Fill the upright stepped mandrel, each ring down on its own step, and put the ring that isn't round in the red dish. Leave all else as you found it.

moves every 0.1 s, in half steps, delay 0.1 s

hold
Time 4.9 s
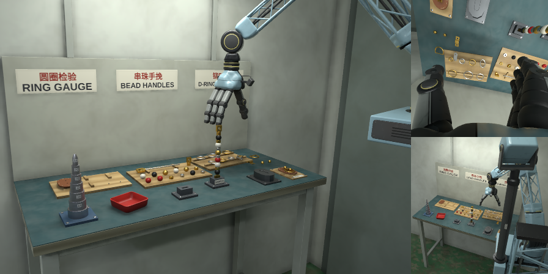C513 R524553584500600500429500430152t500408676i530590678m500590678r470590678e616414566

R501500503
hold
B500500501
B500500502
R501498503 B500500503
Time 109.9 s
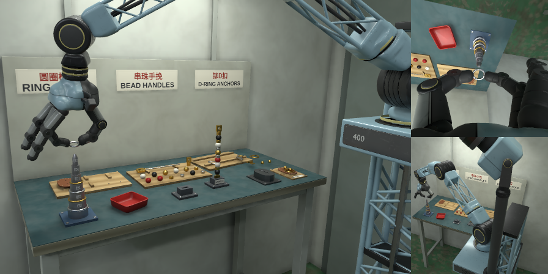C513 R415555470487598516422500437021t500476658i530606671m500520660r470606671e531442463

hold
hold
hold
R501518498498500499500
R501538498497500497500
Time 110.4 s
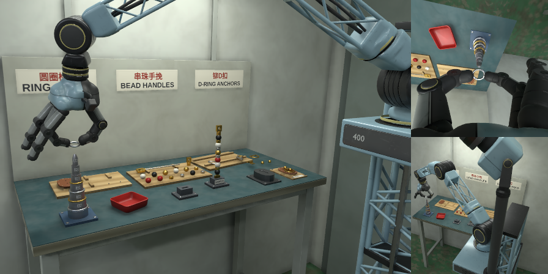C513 R416555470486598516422500437021t500476658i530606671m500520660r470606671e531442463

R501550498
R498546499497500497500
R503538499
R503530499
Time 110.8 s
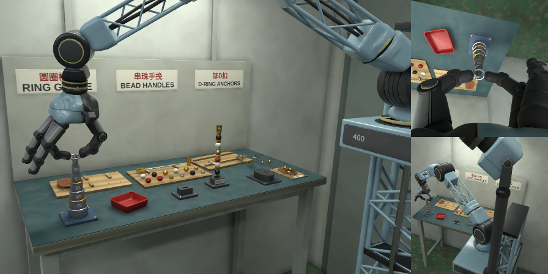C513 R416564469489598514422500437021t500476658i530606671m500520660r470606671e529446463

R503520499
R501514498
R497510503
R495506507498500499500
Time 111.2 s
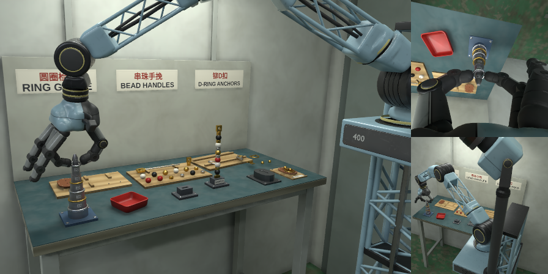C513 R416568469489598514422500437021t500476658i530606671m500520660r470606671e527448464

R496504505496500499500
R499504504493500495500
R499508502490500492500
R499512502488500491500
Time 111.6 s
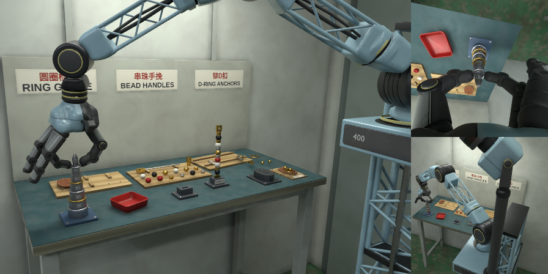C513 R415569470491599511422500437021t500476658i530606671m500520660r470606671e526450466

R500514500490500492500
R500514500493500495500
R500514500493500495500
R500514500493500495500
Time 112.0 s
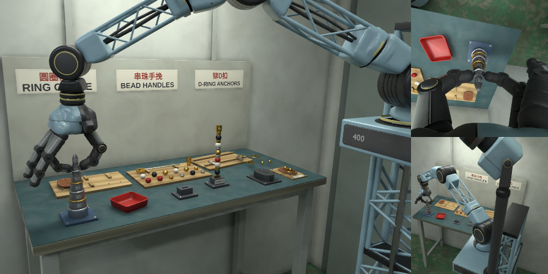C513 R415572470496600505422500437021t500476658i530606671m500520660r470606671e524454470

R500510500
hold
R501498498
hold
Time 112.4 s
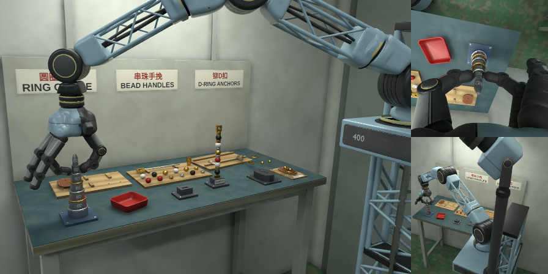C513 R416574470498600503422500437021t500476658i530606671m500520660r470606671e522456472

hold
Rt500501500m500498499
Rt500501500m500499500
Rt500499500m500501500
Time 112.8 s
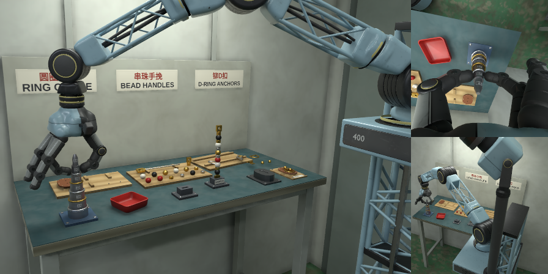C513 R416574470498600503422500437021t500475658i530606671m500520660r470606671e522456472

hold
Rt500498500m500502500
Ri500505497m500503500r500505497
Rt500499500i500512492m500503500r500512492
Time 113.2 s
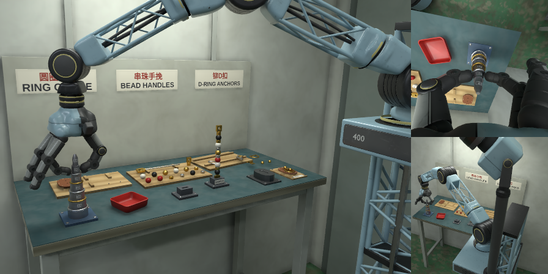C513 R416574469498600503422500437023t500474658i530606671m500521660r470606671e522456472

Ri500514490r500514490
R500490500i500512490r500513490
R500470500i500508493r500509493
R505442504i500506495
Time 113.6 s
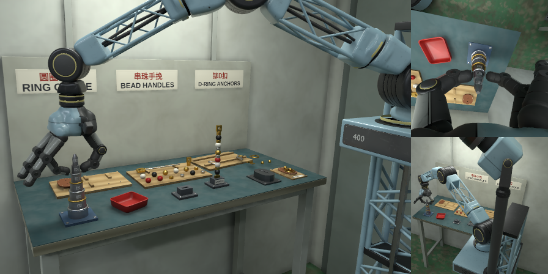C513 R415573470498600503422500437026t500474658i530620661m500523660r470620661e522456472

R511420511t500501500r500503498
R525412529500502500500r500501499
R545420551500504500500
R562440573500510500500
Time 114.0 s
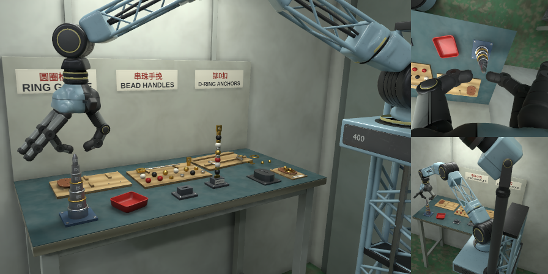C513 R419557473497600503422500438026t500474658i530625657m500524660r470624658e527447473

R572462586501514498500r500503497e551428528
R575482589499518497500e548438527
R577494590499522497500e544446530
R578502592500526500500
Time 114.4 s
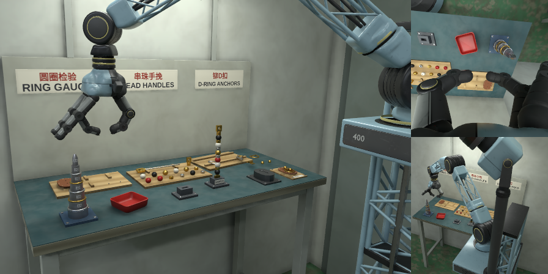C513 R433551490497600503416499446026t500474658i530625657m500524660r470622659e538432479

R578506592500526500500
R579508590499526497500
R578510592499526497500
R576510591499526497500
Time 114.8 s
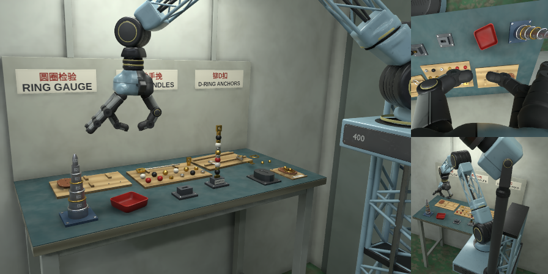C513 R449552508498600502407499462026t500474658i530625657m500524660r470623659e546423485

R578508592501528498500
R577508590501528498500
R577508590500526500500
R578510592500526500500
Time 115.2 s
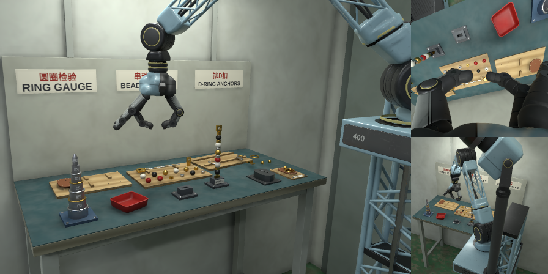C513 R465554527499600502402499481026t500474658i530625657m500524660r470623659e553417491

R578510592500526500500
R578508592499526497500
R576508591498526499500
R576508591500528500500
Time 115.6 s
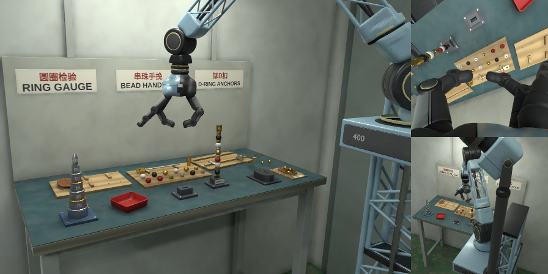C513 R480556545499600502400499499026t500474658i530625657m500524660r470623659e559414499

R579510590500528500500
R577508590501526498500
R576510591499526497500
R576508591498526499500
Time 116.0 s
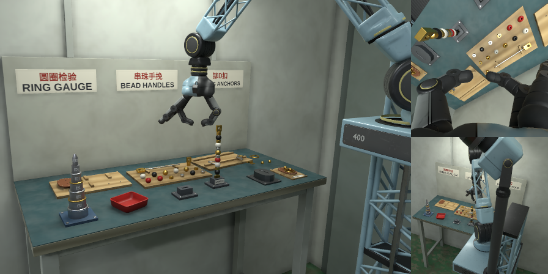C513 R496557564499600502402499518026t500474658i530625657m500524660r470623659e564412506

R579510590500526500500
R578508592500526500500
R576510591500526500500
R576512591500526500500
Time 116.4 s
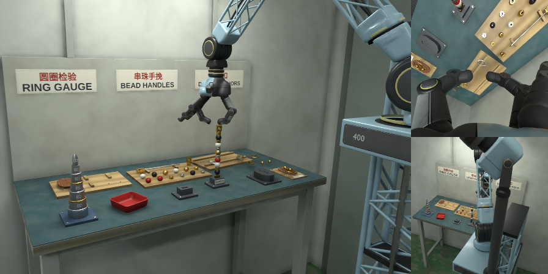C513 R512559582499600501407499536026t500474658i530625657m500524660r470623659e567412514

R576514591500528500500
R575520589500528500500
R573534588500526500500
R568552580500524500500
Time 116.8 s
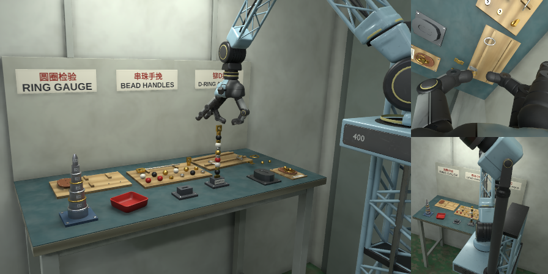C513 R527563600499600500415499553026t500474658i530625657m500524660r470623659e570415524

R562568573500522500500
R549582557501516498500
R535590543501512498500
R520586525
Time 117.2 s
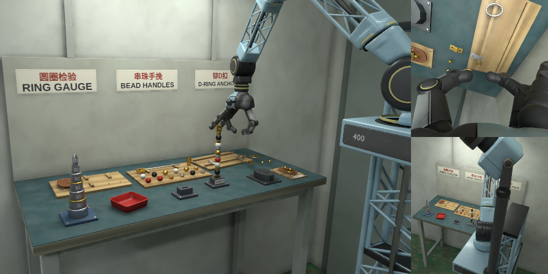C513 R539577614500600500423500564026t500475658i530625657m500524660r470623659e569423538

R514574514502504501500
R507554505
R502536501
R500520500
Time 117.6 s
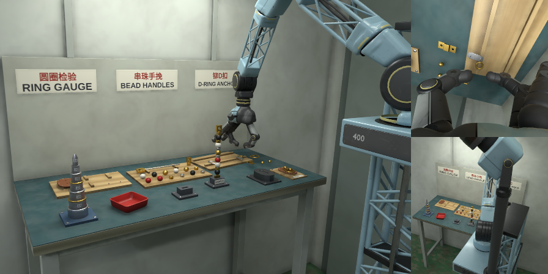C513 R541591616500600500425500566026t500474658i530625657m500524660r470623659e566432546

R500508500
hold
hold
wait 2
R500512500
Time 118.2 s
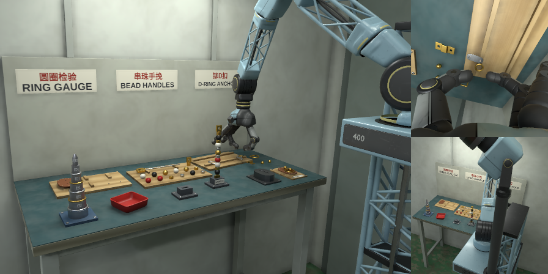C513 R541593616500600500425500566026t500474658i530625657m500524660r470623659e566434547

R500526500
R501536498
R501534498
R501526498
